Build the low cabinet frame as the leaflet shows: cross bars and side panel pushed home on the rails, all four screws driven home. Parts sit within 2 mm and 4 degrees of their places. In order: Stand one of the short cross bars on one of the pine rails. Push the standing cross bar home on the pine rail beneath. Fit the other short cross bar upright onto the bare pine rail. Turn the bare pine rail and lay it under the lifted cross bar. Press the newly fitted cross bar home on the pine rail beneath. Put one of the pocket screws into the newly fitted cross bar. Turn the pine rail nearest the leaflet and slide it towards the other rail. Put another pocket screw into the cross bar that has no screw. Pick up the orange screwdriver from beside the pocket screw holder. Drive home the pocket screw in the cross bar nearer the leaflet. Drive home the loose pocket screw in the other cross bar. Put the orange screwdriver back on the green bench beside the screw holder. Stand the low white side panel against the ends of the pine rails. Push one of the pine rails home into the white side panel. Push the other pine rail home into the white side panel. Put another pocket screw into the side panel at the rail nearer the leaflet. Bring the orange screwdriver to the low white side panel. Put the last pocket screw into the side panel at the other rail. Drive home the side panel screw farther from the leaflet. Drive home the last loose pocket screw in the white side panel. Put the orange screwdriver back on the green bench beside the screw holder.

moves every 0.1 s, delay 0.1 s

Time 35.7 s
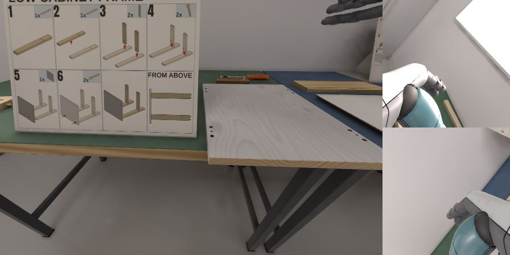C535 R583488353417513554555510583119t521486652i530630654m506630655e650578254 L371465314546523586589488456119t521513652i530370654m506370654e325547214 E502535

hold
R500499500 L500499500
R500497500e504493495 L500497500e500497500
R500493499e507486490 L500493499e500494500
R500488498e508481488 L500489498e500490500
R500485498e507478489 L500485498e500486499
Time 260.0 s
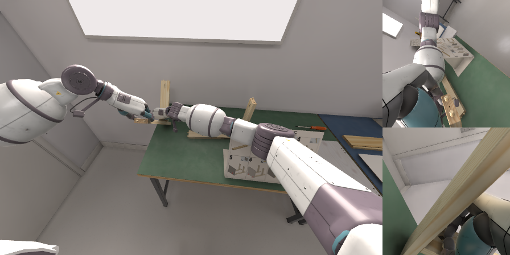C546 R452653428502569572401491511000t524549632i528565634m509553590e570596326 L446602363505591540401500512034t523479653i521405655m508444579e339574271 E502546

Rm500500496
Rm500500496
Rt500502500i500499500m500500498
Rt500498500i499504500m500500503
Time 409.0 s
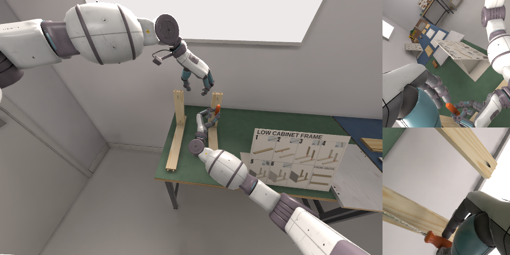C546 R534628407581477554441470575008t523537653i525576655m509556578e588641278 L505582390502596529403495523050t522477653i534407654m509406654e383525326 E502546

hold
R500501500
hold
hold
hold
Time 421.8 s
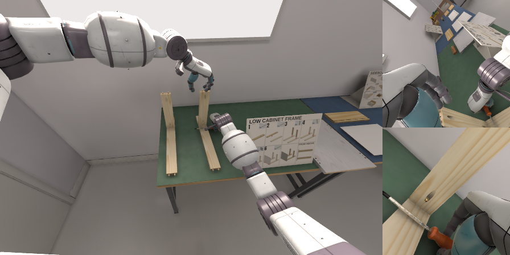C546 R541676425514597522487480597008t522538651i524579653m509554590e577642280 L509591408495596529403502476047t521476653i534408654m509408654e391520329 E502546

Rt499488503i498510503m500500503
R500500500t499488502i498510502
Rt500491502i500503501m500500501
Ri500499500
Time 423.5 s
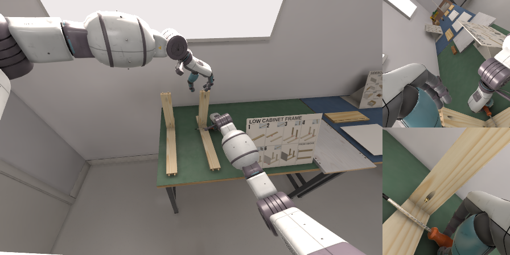C546 R541676425514596522487479597006t521540652i523578654m509554582e577642280 L509590408495595529403502476047t521476653i534408654m509408654e391520329 E502546

hold
hold
R501502500t503518495m500501499
hold
hold
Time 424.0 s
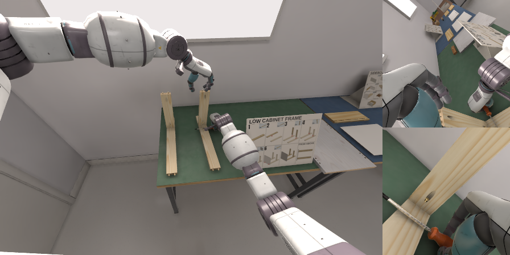C546 R541676425514596523487479597006t521540652i523578654m509555579e577642280 L509590408495595529403502476047t521476653i534408654m509408654e391520329 E502546

R501498499
R501494499
R500488499
R500482499
R500477498
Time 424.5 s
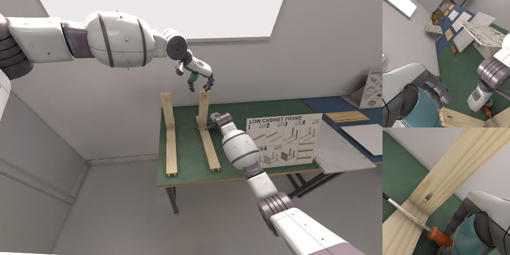C546 R541674424514596522487479597006t521540652i523578654m509556579e578642280 L509590408495596529403502476047t521476653i534408654m509408654e391520329 E502546

R500473498
R500470498
R500471497
R500482498
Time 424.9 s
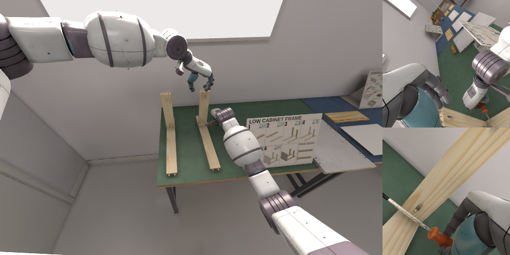C546 R541664424514596523487479597006t521540652i523578654m509556579e579641282 L509590408495595529403502476047t521476653i534408654m509408654e391520329 E502546

hold
R500500500
hold
hold
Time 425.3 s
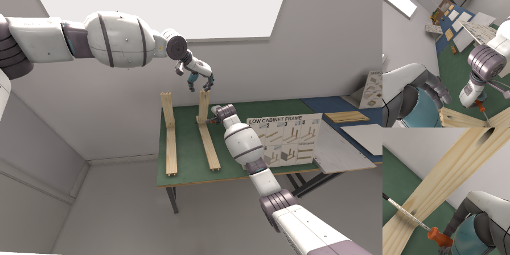C546 R541659423514596522487479597006t521540652i523578654m509556579e580640282 L509590408495596529403502476047t521476653i534408654m509408654e391520329 E502546

hold
R500493491504501495500
R498484482507502490500
R493477476509503483500
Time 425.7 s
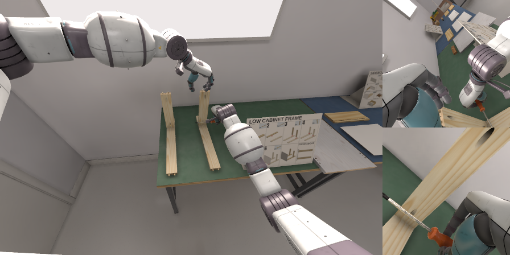C546 R542658422516596524487478597006t521540652i523578654m509556579e580641281 L509590408495596529403502476047t521476653i534408654m509408654e391520329 E502546

R488473478509503477500
R482475483509502474500
R479478490508501473500
R478480495508500473500e492496511
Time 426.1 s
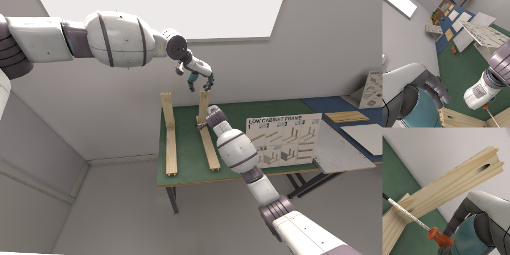C546 R539648414542584535483470594006t521540652i523578654m509556579e578644277 L509590408495595529403502476047t521476653i534408654m509408654e391520330 E502546

R479482498509499473500
R481484498510498474500
R483485498510498474500 L501500499
R484486499511498475500 L505503500500501500500
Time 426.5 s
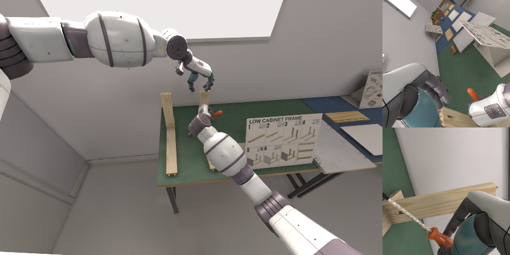C546 R532640413568559544470467590006t521540652i523578654m509556579e576642281 L509591408495596529403502476047t521476653i534408654m509408654e391520329 E502546

R486488500512498475500 L510507501500503501500
R488490501513498476500t504518495i504479493e505494507 L514511502499503501500
R490490502514498476500e507493509 L514510502500503501500
R491491502514498476500e506492509 L514509502500503501500
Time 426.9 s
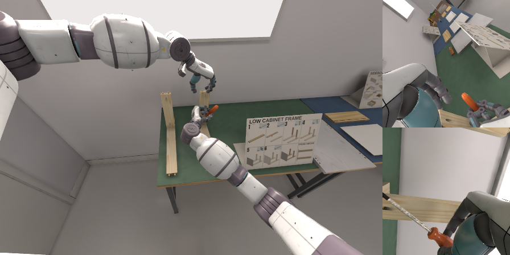C546 R526633413581525553457465583006t521540652i523578654m509556579e576641283 L513593408495596529402501479047t521476653i534408654m509408654e395522331 E502546

R490493501514499476500e505493509 L513510501500504501500
R491493502515499477500e505491511 L513509501500503501500
R493495502514499477500 L512510502500503501500
R495496502511499480500 L514510501499503501500
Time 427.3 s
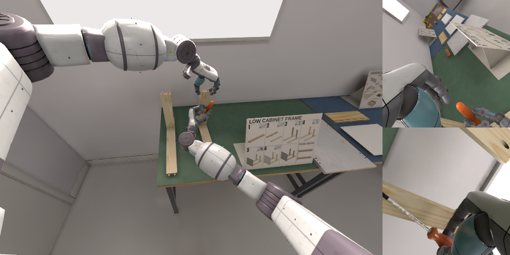C546 R522628414582486555444466575006t522540652i525578654m509556579e578637287 L518596409495596529401500483047t521476653i534408654m509408654e399524334 E502546

R497497502509500485500 L513509501499503500500
R498498501505500492500 L508506500500502500500
L503502500
hold
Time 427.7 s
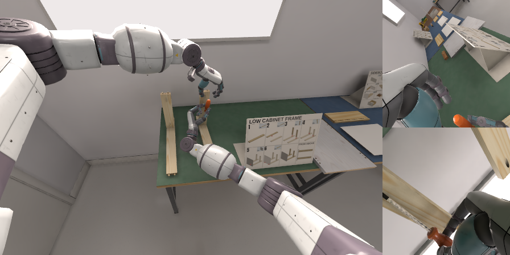C546 R520626414577462552437469571006t522540652i525578654m509556579e579635290 L522600409495596528401499487047t521476653i534408654m509408654e403527336 E502546

hold
hold
hold
hold
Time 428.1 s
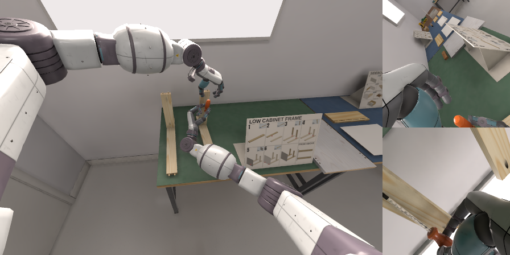C546 R520625414576462552436469571006t522540652i525578654m509556579e579635291 L523600410495596529401499487047t521476653i534408654m509408654e404527336 E502546

R501499501
hold
hold
hold
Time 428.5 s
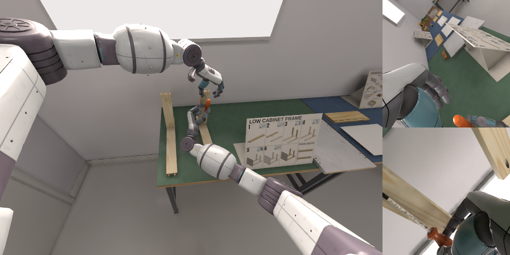C546 R520625414576462552436469571006t522540652i525578654m509556579e579635291 L523600409495596529401499487047t521476653i534408654m509408654e404526336 E502546

hold
R498505504501500499500
R497509507502501499500
R497512509
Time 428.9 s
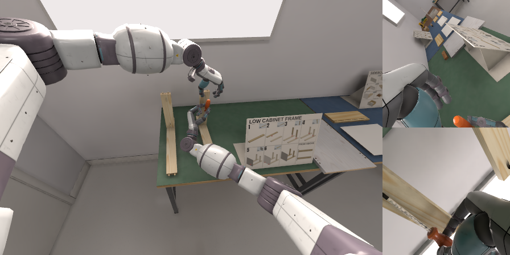C546 R520626415576461552436469571006t522540652i525578654m509556579e578635291 L523600410495596529401499487047t521476653i534408654m509408654e404527336 E502546

R498512509
R499511507
R499509505
R500507503
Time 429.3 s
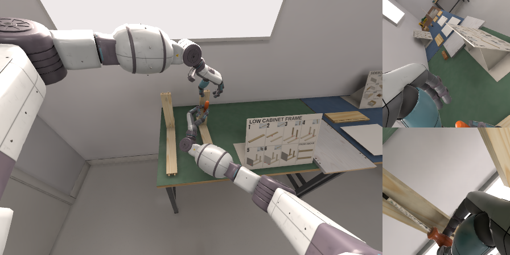C546 R519631418577460551437469571006t522540652i525578654m509556579e574635293 L523600409495596529401499487047t521476653i534408654m509408654e404526336 E502546

R500505502
hold
hold
hold
hold
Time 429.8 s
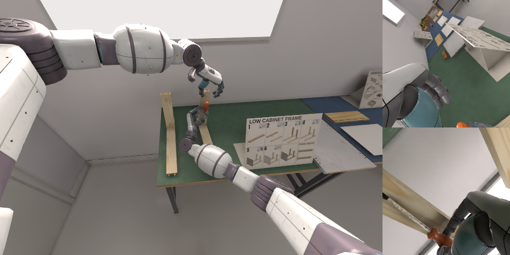C546 R519633419577460551437469571006t522540652i525578654m509556579e573635293 L523600409495596529401499487047t521476653i534408654m509408654e404526336 E502546

hold
hold
R499500500
hold
hold
R500499500
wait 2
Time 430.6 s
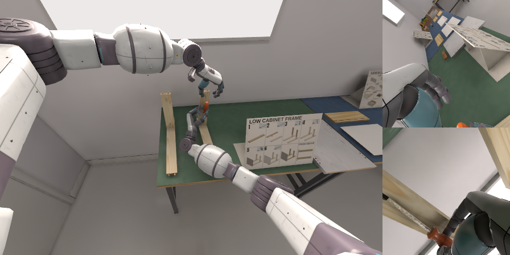C546 R519633419577460551437469571006t522540652i525578654m509556579e572635293 L523600409495596529401499487047t521476653i534408654m509408654e404527336 E502546

R501502499 L499510503
R501503499 L498519505
R501505499t504518494i502479492 L497526507
R500504501 L498524508
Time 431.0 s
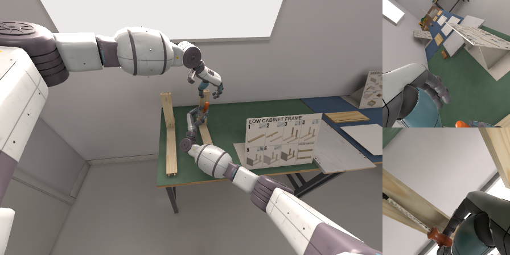C546 R519633419577461551437469571006t522540652i525578654m509556579e573635293 L522604411495596528401499487047t521476653i534408654m509408654e404529337 E502546

R500503501 L498523507
R500503501 L498523505500501500500
L498514504
hold
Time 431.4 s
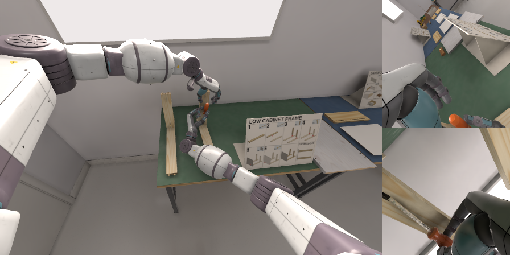C546 R519635419577460551437469571007t522539652i524578654m509556579e572635293 L521613413495596528401498487047t521476653i534408654m509408654e405535337 E502546

L500500501
R500502500
hold
R500501500
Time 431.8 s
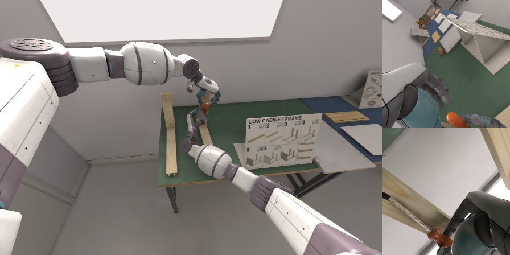C546 R519635419577460551437469571007t522539652i524578654m509556579e572635293 L521615414495596528401499488047t521476653i534408654m509408654e406536338 E502546

R500498500
R500497500
R501497500
R501497500
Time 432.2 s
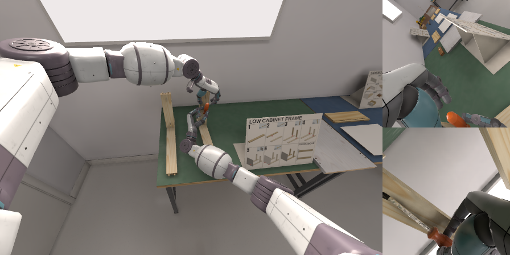C546 R519634419576461551437469571007t523539652i524577654m509556579e572635292 L521615413495596528401499488047t522476653i534408654m509408654e405536337 E502546

R501498500501500500500
hold
hold
hold
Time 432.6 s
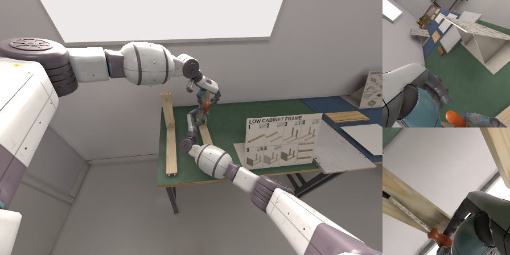C546 R520634419576460551437468571007t523539652i524577654m509556579e573635293 L521615414495596529401499488047t521476653i534408654m509408654e405536337 E502546

R501501498
R501501497
hold
hold
hold
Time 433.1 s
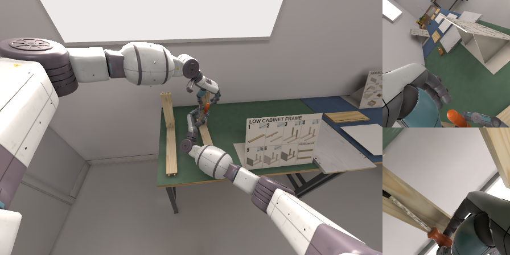C546 R520634418576460551437468571007t523539652i524577654m509556579e573635292 L521615414495596529401499488047t522476653i534408654m509408654e405536337 E502546

hold
R500499500499500499500
R499499500498501498500
R499498500498502498500t502519494
R498499499
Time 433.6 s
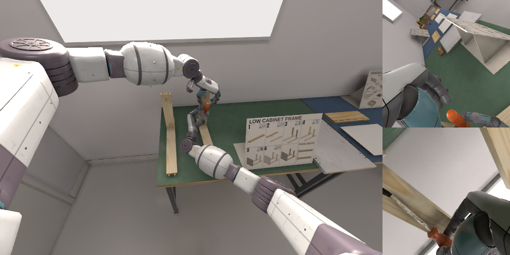C546 R520634418576460551437471572007t523539652i524577654m509556579e573635292 L521615414495596529401499488047t521476653i534408654m509408654e405536337 E502546

R499499499499501499500
R499500500
hold
hold
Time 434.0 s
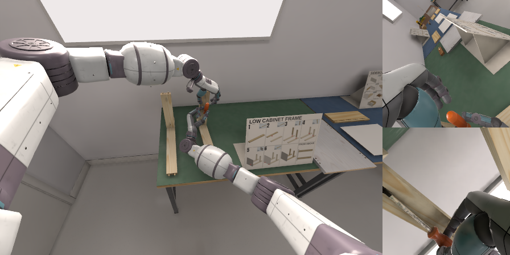C546 R519633418576459550437472573007t523539652i524577654m509556579e573635292 L521615414495596528401499488047t521476653i534408654m509408654e406536337 E502546

hold
R500502500
R500503500
R500504500
R500503501
R500504501
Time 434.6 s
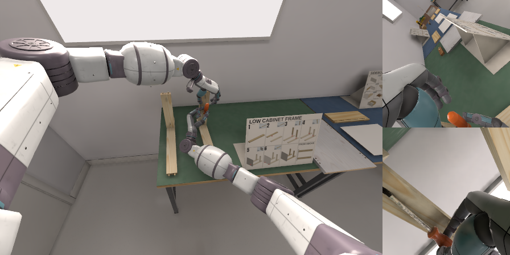C546 R519634418576459550437472573007t523539652i524577654m509556579e573635292 L521615414495596528401499488047t521476653i534408654m509408654e405536337 E502546

hold
R500503500
hold
hold
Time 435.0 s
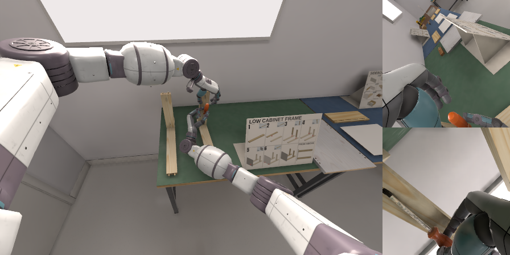C546 R519635419576459550437472573007t522539652i524578654m509556579e572635293 L521615414495596529401499488047t521476653i534408654m509408654e406536338 E502546

L501511502501498499500t500499500m500501500
L502520503502497499500t500497500i500503500m500503500
Rt502518495 L502524504t500494499i500502500e505506502
L501517505501499500500t500499500i500500501m500501500
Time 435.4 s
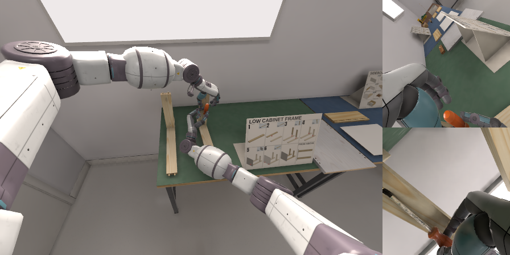C546 R519635418576459550437472573007t522539652i524578654m509556579e572635293 L522620414495595530401500485044t522474653i534410654m509410654e406538338 E502546

L500513505t500499500i500502500m500501500
L499510503t500495500i500503500m500503500
R499502500 L499505502t500501500i500501500m500501500
Lt500497500i500502500m500502500
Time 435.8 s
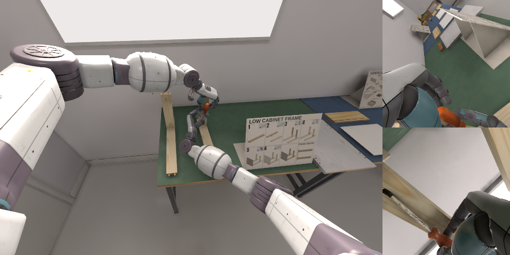C546 R519635419576459550437472573007t522539653i524577654m509556579e572635292 L522625416495595530401499485038t522470653i534412654m509413654e408540338 E502546

Lt500503500i500499500m500499500
Li500501500
Li500499500
hold
Lt500499500i500501500m500501500
Lt500496500i500505500m500505500
hold
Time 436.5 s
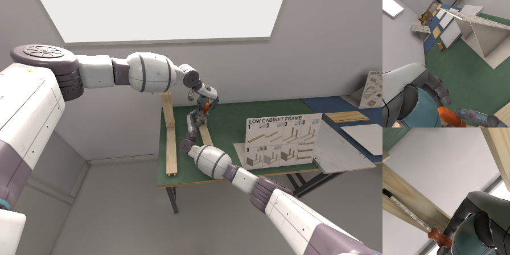C546 R519635419576459550437472573007t522539653i524577654m509556579e572635292 L522625416495595530401500485040t522472653i534412654m509412654e408540338 E502546

Li500505500m500505500
Lt500497500i500505500m500505500
Li500505500m500505500
Lt500497500i500505500m500505500
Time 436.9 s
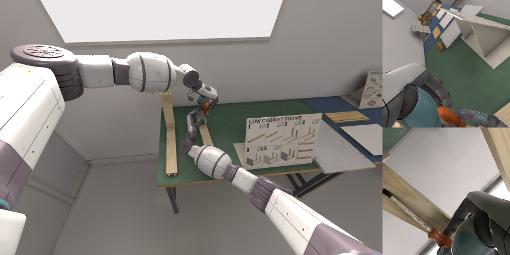C546 R519635419576459550437472573007t522539653i524577654m509556579e572635292 L522625416495595530401500485029t522468653i534419655m509419655e408540338 E502546

Lt500497501i500505500m500499500
Lt500497501i500505500
Lt500496500i500505500
Lt499494500i500505500
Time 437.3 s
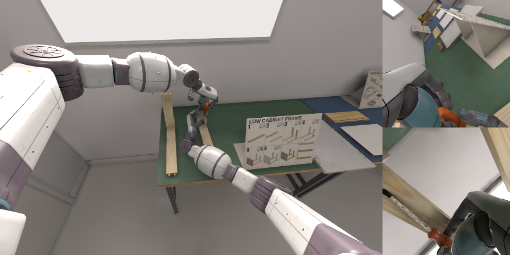C546 R519635419576459550437472573007t522539653i524578654m509556579e572635292 L522625416495595530401500485023t522465654i534424655m509419655e408540338 E502546

Lt499494500i499500500
Li500499500
Lt500495500
Lt501496499i500504499m500502499
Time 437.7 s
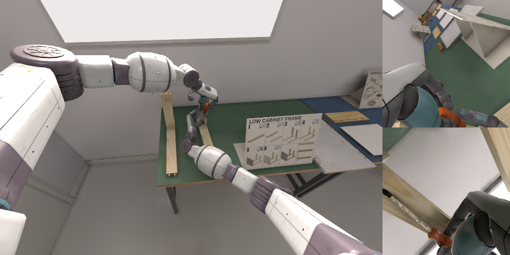C546 R519635419576459550437472573007t522539653i524578654m509556579e572635292 L522625416495595530401500485018t521459654i534425655m509418655e408540338 E502546

Lt501489497i499508498m500506498
Lt502483494i498512497m500509497
Lt502480492i498512496m499510496
Lt502479492i498512496m499511496
Lt502479492
Lt503478493i497512496
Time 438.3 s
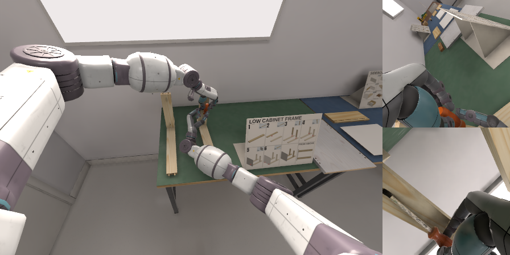C546 R519635419576459550437472573007t522539653i524578654m509556579e572635292 L522625416495595530401500485012t521456653i534428655m509420654e408540338 E502546

Lt503478492
Rt501514496i503484495
Rt500505499i501495499 Lm500511496
Rt500499500i500501500 Lt503477492
R500502500
Rt500499500 Lt503476491i498513495m499512496
Rt501499500i500500499
Rt501497500i500502500 Lt503475491
